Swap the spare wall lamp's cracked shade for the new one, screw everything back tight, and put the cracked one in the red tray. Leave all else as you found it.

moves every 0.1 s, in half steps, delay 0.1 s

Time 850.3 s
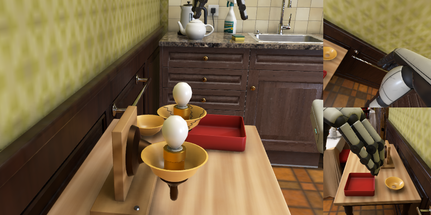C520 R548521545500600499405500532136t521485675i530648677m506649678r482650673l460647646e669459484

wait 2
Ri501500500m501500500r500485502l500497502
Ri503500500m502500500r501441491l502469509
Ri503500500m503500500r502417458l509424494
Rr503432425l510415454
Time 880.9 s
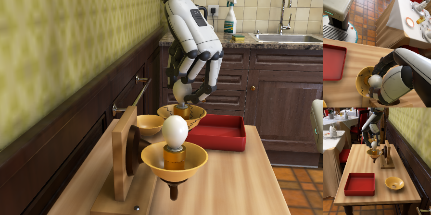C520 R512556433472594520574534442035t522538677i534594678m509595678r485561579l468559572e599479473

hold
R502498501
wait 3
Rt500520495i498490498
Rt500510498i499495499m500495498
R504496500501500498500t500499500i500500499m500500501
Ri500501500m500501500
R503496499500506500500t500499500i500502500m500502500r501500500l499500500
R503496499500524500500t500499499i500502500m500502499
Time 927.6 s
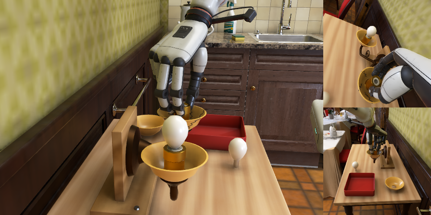C520 R512566433499600501441500419030t522541676i534591678m508592678r486561579l469560572e622464486

R501498503499420497500
R501498503499414497500
R501498503501412496500
R501498503501412496500
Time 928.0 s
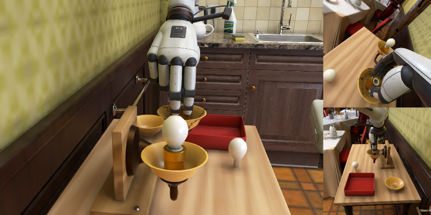C520 R512566433499600500495500400030t522540677i534591678m508592678r486561579l469560572e607471485

R501498503501416496500
R501498503501428496500
R501498503501446496500
R502498501501470496500
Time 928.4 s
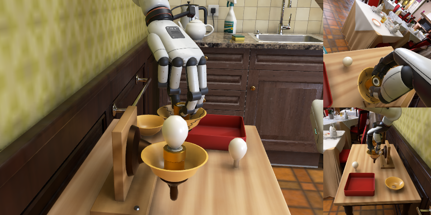C520 R512566433499600499558500418030t522540677i534591678m508592678r486561579l469560572e588487480

R502498501
hold
Rt501518495i498491498m500490497
Rt500510498i498495499m500494498
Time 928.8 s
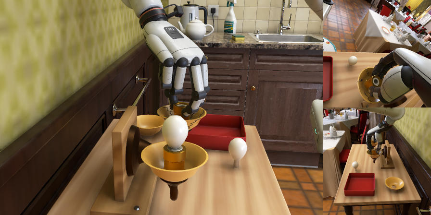C520 R512566433500600499564499424030t522540677i534591678m508592678r486561579l469560572e587490479

Rt500503499i500498499m500498499
Rt500499500i501500500m500501500
Ri501501500m500501500
R501498503500506500500t500499500i500502500m500502500
R503498503500526500500t500498500i500503500m500502500
R504498501499548502500t500496500i499505500m500505500r500499502l500499502
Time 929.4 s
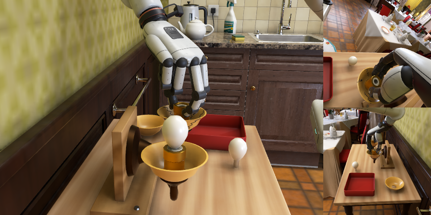C520 R512566433501600500563499422034t522538677i535593678m509594678r486561579l469560572e587489479

R504496501499568502500m500504500r500498506l501497504
R504496501499582502500t500498500m500502500r500495507l501497508
R504496501499590504500r500498508l500499505
R504496501499590504500l500499503
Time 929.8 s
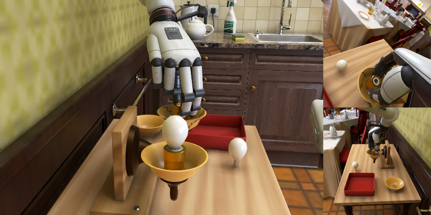C520 R512567433502600501512500401042t521534677i534598678m509599678r486557586l469556579e603474484

R504496501499586504500r500501505l501500502
R504496501499582504500r500500503l501500502
R504494500500574506500r500500503l501500502
R504494500500564504500l500500503
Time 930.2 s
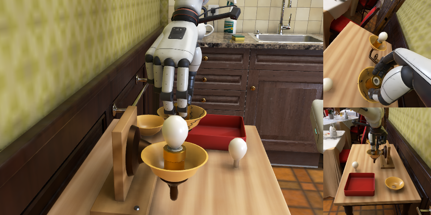C520 R512567433502600500457501410042t521534677i534598678m509598678r486558592l470556581e615466486

R504496500500556504500
R502498501500550504500l500499502
R502496501501544503500
R502496501501540503500
